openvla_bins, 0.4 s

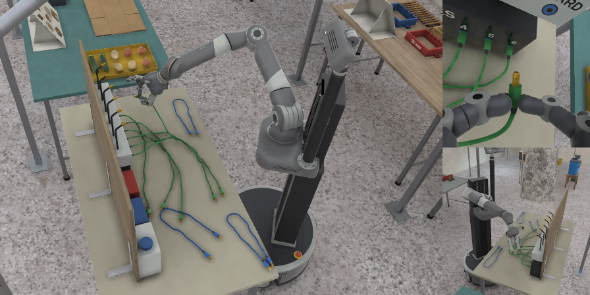R -401 -252 2172, -69 41 59, -34 -91 24, 6, tips 0 -17 158, 30 94 177, 0 12 161, -30 95 177. Base. Camera 2454, 9 -68 -73

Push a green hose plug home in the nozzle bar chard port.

96 116 128 172 134 148 0 128 128 128 128 128 128 128 128 128 128 128 128 128 128 128
